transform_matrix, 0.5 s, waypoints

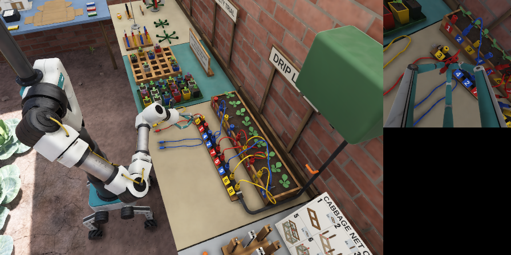R 570 91 126, 64 32 -70, 46 -89 2, 8, tips 0 -13 199, 6 7 197, -3 8 197. Base. Camera 436 -760 1156, 10 61 -79, 98 -18 -1
matrix: 0.615 0.462 0.639 0.570 0.335 -0.887 0.319 0.091 0.714 0.018 -0.700 0.126; gripper: 0.008; thumb: 0.000 -0.013 0.199; index: 0.006 0.007 0.197; middle: -0.003 0.008 0.197
base: 0.000 0.000 0.000

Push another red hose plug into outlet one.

matrix: 0.234 0.524 0.819 0.646 0.256 -0.846 0.468 0.091 0.938 0.100 -0.332 0.135; gripper: 0.012; thumb: 0.000 0.009 0.191; index: -0.012 -0.006 0.188; middle: 0.014 -0.008 0.188
